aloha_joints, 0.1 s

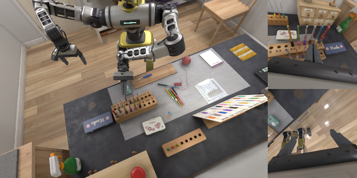R joints -7 112 19 123 -66 87 -143, 323 -336 253, 0 0 -100, 0 -100 0, 110. L joints 98 5 -111 109 35 -90 117, 489 -30 176, 86 3 -52, 5 -100 2, 2. Torso joints 351. Base. Camera 822 113 835, -47 -12 -87, -6 99 -10
[1.714, 0.091, -1.936, 1.899, 0.615, -1.568, 2.044, 0.02, -0.123, 1.951, 0.328, 2.149, -1.151, 1.522, -2.488, 1.00, 0.351, 0.000, 0.000, 0.000]

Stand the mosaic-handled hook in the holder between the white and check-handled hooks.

[1.695, 0.066, -1.995, 1.866, 0.527, -1.561, 2.059, 0.00, -0.121, 1.950, 0.328, 2.149, -1.151, 1.523, -2.488, 1.00, 0.351, 0.000, 0.000, 0.000]
